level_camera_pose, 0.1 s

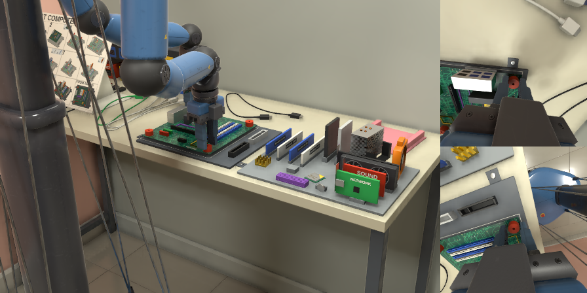R -51 624 1397, 0 100 0, -68 0 -73, 29. L -102 629 1690, 0 100 0, 64 0 77, 23. Base. Camera 1489, -1 42 91, 100 3 0
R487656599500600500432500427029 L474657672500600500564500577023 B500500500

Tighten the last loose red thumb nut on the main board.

R487656599500600500472500404029 L474657672500600500593500536017
